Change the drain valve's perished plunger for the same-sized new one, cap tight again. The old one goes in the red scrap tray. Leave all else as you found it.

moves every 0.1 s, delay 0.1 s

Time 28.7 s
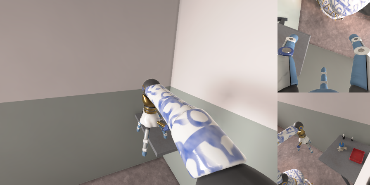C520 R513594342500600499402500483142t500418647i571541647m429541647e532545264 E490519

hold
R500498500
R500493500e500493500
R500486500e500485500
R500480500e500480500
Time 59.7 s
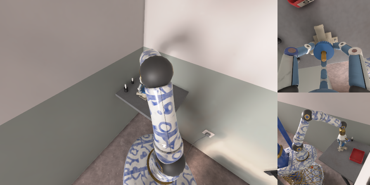C549 R513642379500600500512500401056t500464647i532518647m469519647e514545305 E488548

R500500500500496500500t500513496i485491495m516490495
R500500500500490500500t500522492i476486489m526485489
R500500500500483500500t500523491i473484487m528484487
R500499500500472500500t500522492
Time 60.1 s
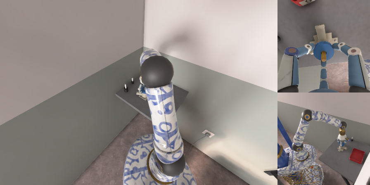C549 R514642379500600500520500402053t500466646i529518646m470517646e514545305 E488548

R500499500500462500500i475484488
R500499499500455500500i475483488
R500499499500451500500m528486487
R500499500500448499500
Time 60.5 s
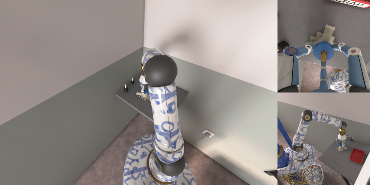C549 R513642379500600500567500426052t500466646i529518646m470517646e517545305 E488548

R500499500500447499500
R500499500500447500500
R501498500500447500500
R501498500500448500500
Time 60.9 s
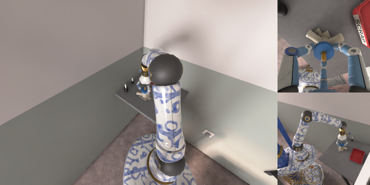C549 R513642379500600500600500496052t500466646i529517646m470517646e521544306 E488548

R500499500500448499500
R500499500500447499500e512500502
R501498500499447500500
R501498500499448500500
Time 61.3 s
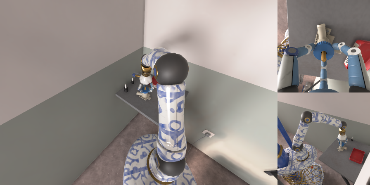C549 R513642379500600500573500569052t500466646i529517646m470517646e525544306 E488548

R500499500500448500500
R500498500500447500500
R500498500500447499500
R500498500500447499500
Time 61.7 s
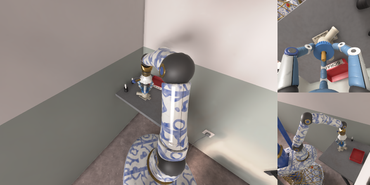C549 R513642379500600499502501600052t500466646i529517646m470517646e529544307 E488548

R501498500500447500500
R501498500500448500500
R500498500500448500500
R500498500500447500500
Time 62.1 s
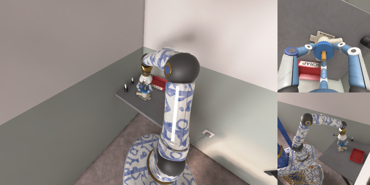C549 R513641379500600500430500572052t500466646i529517646m470517646e533544308 E488548

R500498500500448499500
R500498500500448499500
R500498500500447500500
R500498500500447500500i475483488m527486488
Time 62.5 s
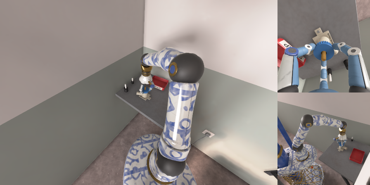C549 R513641379500600500400500500052t500466646i529517646m470517646e537545309 E488548

R500499500500447500500e514503503
R500499500500448500500
R500498500500448500500
R500499499500447499500
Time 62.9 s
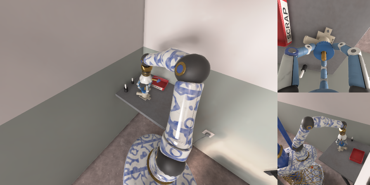C549 R513641379500600500430500429052t500466646i529517646m470517646e542547310 E488548

R500499499500449499500
R500498500500455500500
R500497500499464500500
R501497499500473500500
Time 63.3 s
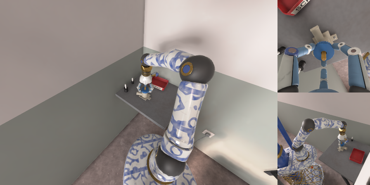C549 R513641379500600500498500400052t500466646i530517646m471517646e547548311 E488548

R500498500500481500500
R500498500500490500500
hold
hold
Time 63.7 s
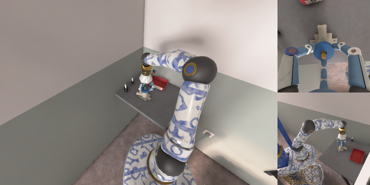C549 R513640379500600500528500404052t500466646i530517646m471518646e549549312 E488548

R500493499500508500500
R500486499500517500500
R501480500500528500500
R504477499500537500500
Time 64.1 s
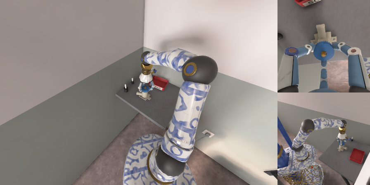C549 R513637379500600500516500401052t500466646i530517646m471518646e548548310 E488548

R517478496500542500500
R531482492500544500500
R541491490500545500500
R544500489500545500500
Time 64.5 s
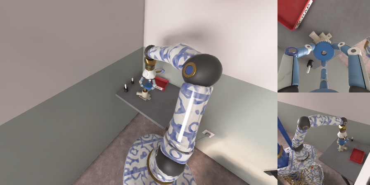C549 R520628378500600500457500410052t500466646i530517646m471518646e545543303 E488548

R542512490500544500500
R537523492500544500500
R526534494500544500500
R516541496500544500500
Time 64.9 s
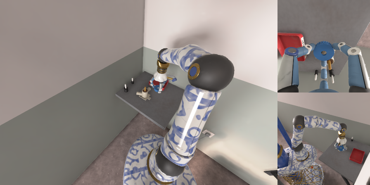C549 R538633373500600500410500457052t500466646i530517646m471518646e546541298 E488548

R507541499500543500500
R502537500500543500500
R500528500501540499500i475483488m526485488
R500517500501533499500
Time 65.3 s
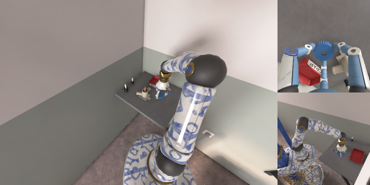C549 R543651372499600499403499523052t500466646i530517646m471518646e547544304 E488548

R499510499500523500500
R500507500500514500500
R500503500500507500500
hold
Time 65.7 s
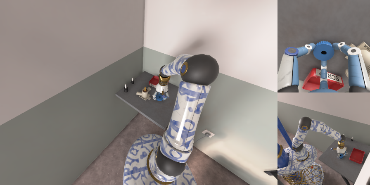C549 R543656372500600500418500557052t500466646i530517646m471517646e545545307 E488548

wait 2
Rt500511497i487491495m514492495
R500500500500501500500t500499500i499500500m501500500
Ri501500500m499500500
R500500500500501500500t500499500i501501500m499501500
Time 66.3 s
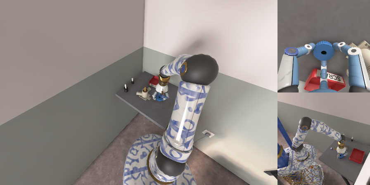C549 R542656372500600500419500559054t500465646i530517646m470518646e545545307 E488548

R500499500t500499500i501501500m499501500
R500497500t500498500i502501500m498501500
R500489500t500497500i503501500m497501500
R500480500500499500500m498501500
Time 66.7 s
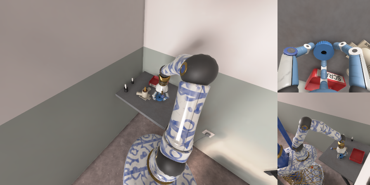C549 R542656372500600500420500560058t500463646i532519646m468519646e545545307 E488548

R500466499500498500500i502501500
R498453500500499500500t500499500m499501500
R493447501
R485450503
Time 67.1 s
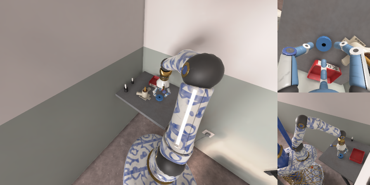C549 R542642372500600500419500558063t500461646i535520646m466520646e543541300 E488548

R470461507t500499500
R457475511
R450490513e492505513
R452501512e493507517
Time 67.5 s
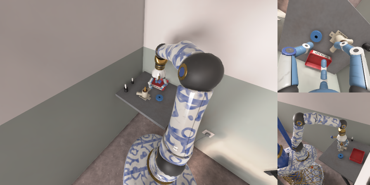C549 R530625375500600500419500558064t500460646i535520646m465520646e538539297 E488548

R464508508
R477510505
R489506503
hold
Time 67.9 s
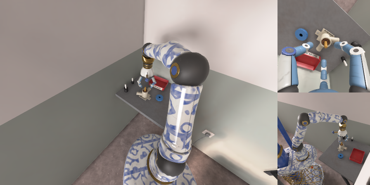C549 R514627379500600499419501558064t500460646i535520646m465520646e535542304 E488548

hold
hold
hold
R500505500t500502500i498499500m502498500
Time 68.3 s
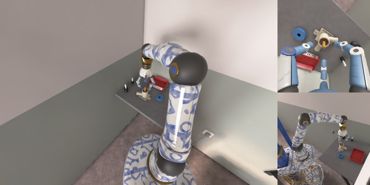C549 R513628379500600500419500558064t500460646i535520646m465520646e535542304 E488548

R500510500t500508500i493496500m507496500
R500514500t500511500i490495500m510494500
R500517500t500511500i490495500m510494500
R500516500t500503499i496498499m504498499
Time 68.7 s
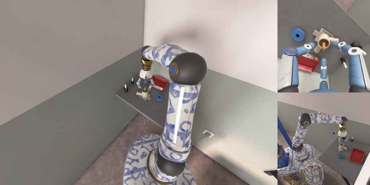C549 R513631379500600500419500558052t500466646i530517646m471517646e535543305 E488548

R500512500t500510497i487493495m512493495
R500506500t500503500i498499500m502499500
Rt500506499i493496498m508495498
Rt500497502i503502503m497502503
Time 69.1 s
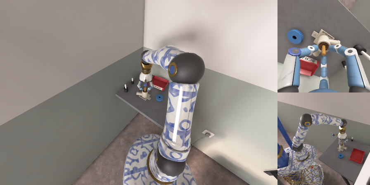C549 R513637379500600500419500558030t500476645i519511644m481511644e535544307 E488548

Rt500503499i495497499m504497499
Rt500499501i502501502m498501502
Rt500503501i498499501m502499501
Ri498499501m502499501
Rt500504501
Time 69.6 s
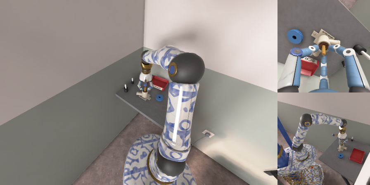C549 R513637379500600500419500558028t500477646i519511646m481511646e535544307 E488548

Rt500505500i496498500m504498500
Rt500505500i496498500m504498500
Rt500505500i496498500m504498500
Rt500505500i496497500m504498500
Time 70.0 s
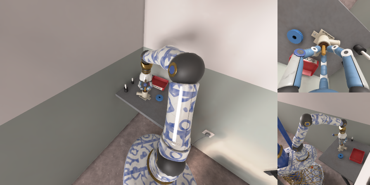C549 R513637379500600500419500558018t500483647i514509646m486508646e535544307 E488548

Rt500505500i496497500m504498500
Rt500505500i496497500m504498500
Rt500505500i496498500m504497500
Rt500503498i497498498m503498498
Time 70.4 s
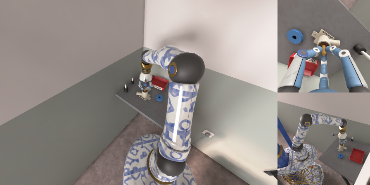C549 R513637379500600500419500558009t500488647i511506647m489507647e535544307 E488548

Rt500507495i491495494m509494494
Rt500512493i485491490m515491490
R500498500t500513493i484491490m516491490
R500492500
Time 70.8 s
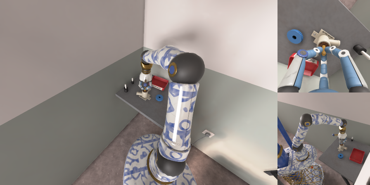C549 R513637379500600500419500558007t500489646i510506646m490506646e535544307 E488548

R500484500
R500478500
R502475501
R509474508
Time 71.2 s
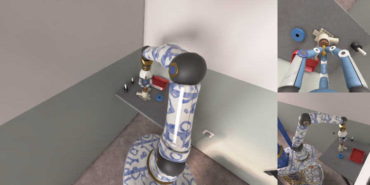C549 R513629379500600500419500558006t500489646i510506646m490506646e535543305 E488548

R518475517
R527484526
R533494532
R536500535
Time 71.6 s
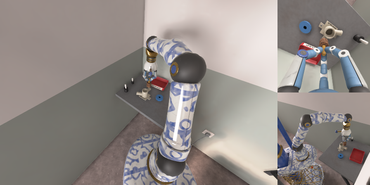C549 R522620388500600500419500558006t500489646i510506646m490506646e537545308 E488548

R536501535
R536502535
R534505534
R532511531
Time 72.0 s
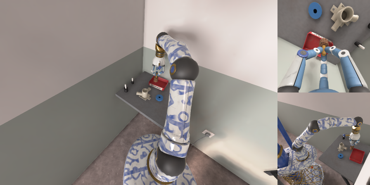C549 R538621403499600499419500558006t500489646i510506646m490506646e542555321 E488548

R527518526
R516520517
R507518508
R502510502
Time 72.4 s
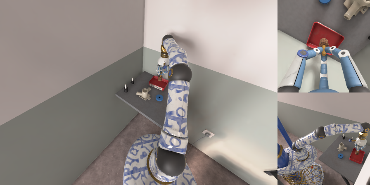C549 R547629413499600499419500558006t500489646i510506646m490506646e545568331 E488548

hold
hold
hold
hold
R500509500
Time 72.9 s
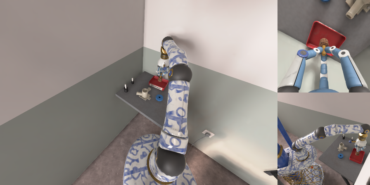C549 R548630413500600500419500558006t500489646i510506646m490506646e546569332 E488548

R500519500
R500523500
R500521499
R500514499
